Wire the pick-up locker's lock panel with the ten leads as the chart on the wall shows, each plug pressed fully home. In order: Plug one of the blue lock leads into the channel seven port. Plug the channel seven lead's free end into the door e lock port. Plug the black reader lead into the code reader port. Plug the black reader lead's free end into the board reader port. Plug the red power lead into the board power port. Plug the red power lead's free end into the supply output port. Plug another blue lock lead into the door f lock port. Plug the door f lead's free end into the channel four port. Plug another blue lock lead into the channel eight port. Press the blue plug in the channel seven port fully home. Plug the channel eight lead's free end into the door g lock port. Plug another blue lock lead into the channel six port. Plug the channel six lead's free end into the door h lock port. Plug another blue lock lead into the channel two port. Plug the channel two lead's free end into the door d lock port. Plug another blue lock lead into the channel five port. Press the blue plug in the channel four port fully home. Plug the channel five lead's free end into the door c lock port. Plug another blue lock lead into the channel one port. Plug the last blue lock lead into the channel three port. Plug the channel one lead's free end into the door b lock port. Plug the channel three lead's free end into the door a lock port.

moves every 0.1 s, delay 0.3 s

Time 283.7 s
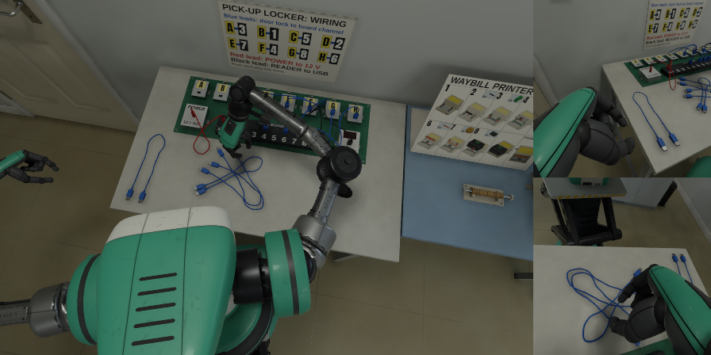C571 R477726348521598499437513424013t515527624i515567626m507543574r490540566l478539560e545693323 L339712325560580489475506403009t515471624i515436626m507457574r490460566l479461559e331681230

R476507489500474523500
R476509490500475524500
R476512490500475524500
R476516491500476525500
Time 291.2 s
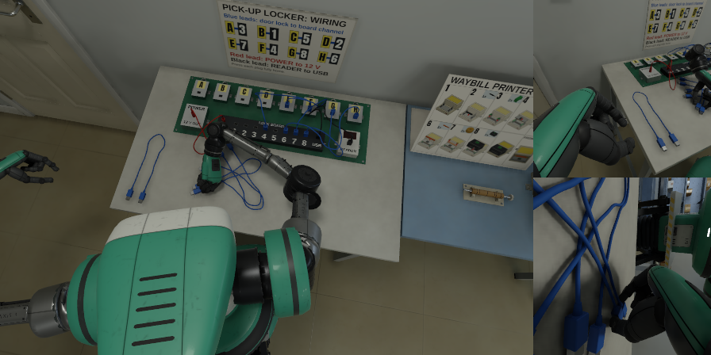C571 R440764331437573473540500408012t514528625i514568626m507543574r490540566l478539560e524722320 L339712325560580489475506403009t515471624i515436626m507457574r490460566l479461559e331681230

Rt503524491i505475490r500500497
Rt502524491i504475490m500500497l501501497
Rt502522492i504476491m500500497r500500497
Rm500500497r500500497l500500498
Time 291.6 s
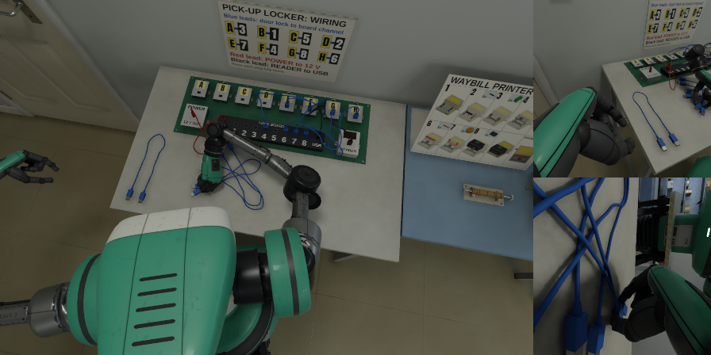C571 R440764331437573473540500408008t515531624i515565625m507544572r490540565l479539559e524722320 L339712325560580489475506403009t515471624i515436626m507457574r490460566l479461559e331681230

Rt503522492m500500497l500500498
Ri504476491m500500497r500500497l500500498
Rm500500497l500501498
Rt503523492m500500497r500501497l500501498
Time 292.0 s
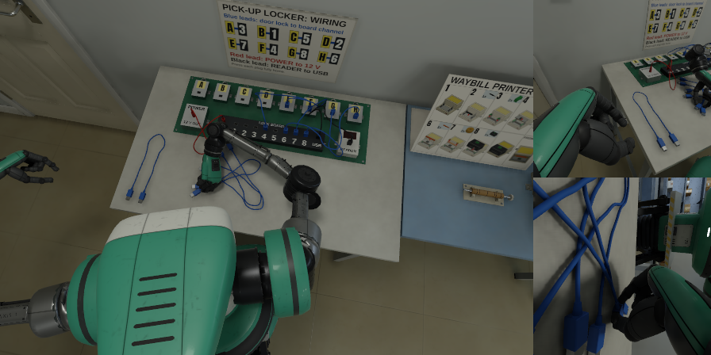C571 R440764331437573473540500408006t515533623i515564625m507544569r490540561l479540556e524722320 L339712325560580489475506403009t515471624i515436626m507457574r490460566l479461559e331681230

Rt503523491m500500497l500501498
Ri505475490m500501498r500501498l500501498
Rm500501498r500501498l500501498
hold
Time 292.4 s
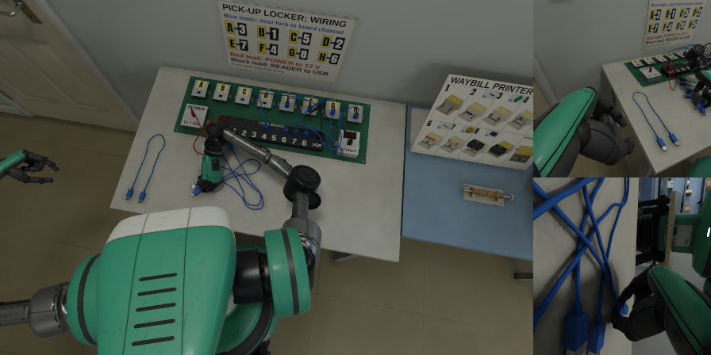C571 R440764331437573473540500408006t515533624i515564625m507544565r490541558l478541553e524722320 L339712325560580489475506403009t515471624i515436626m507457574r490460566l479461559e331681230

Rt503521492i499476490r499501499
R502506502t504515495i497484494r499501500
Rt506516494i499483493
Rt507519493i503481493r500501500
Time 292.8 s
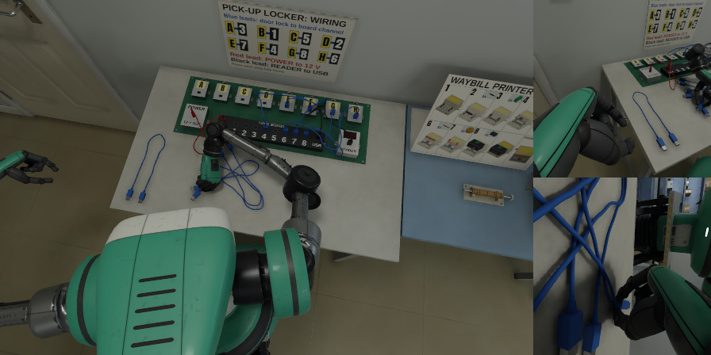C571 R440763331437573472540500408000t512539622i522558624m507545563r490542556l478542551e524722320 L339712325560580489475506403009t515471624i515436626m507457574r490460566l479461559e331681230

Rt507520492i503480491
hold
hold
R495491500
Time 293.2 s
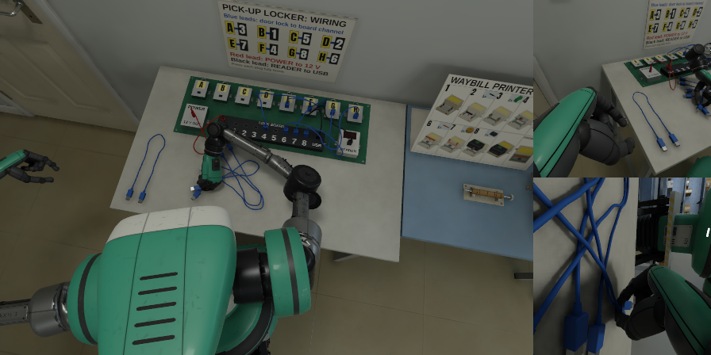C571 R440764332437573473540500408000t510537622i516558624m507545563r490543556l478542551e524722320 L339712325560580489475506403009t515471624i515436626m507457574r490460566l479461559e331681230

R490479500
R481466499t507518494i503483494
R474459499t506511497i501490497r500501499e480484511
R465452499t505508498i500493498e472478513
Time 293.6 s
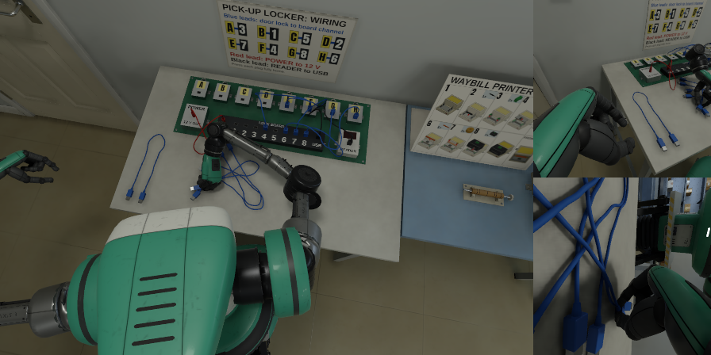C571 R439762332437573473540500408000t510537622i517557624m507545563r490543556l478542551e523721321 L339712325560580489475506403009t515471624i515436626m507457574r490460566l479461559e331681230

R460449499501500500500t505509498i499492497e468468515
R459448498506499499500e467462514
R461448499511498499500e466460510
R467447500514497498500e469459506
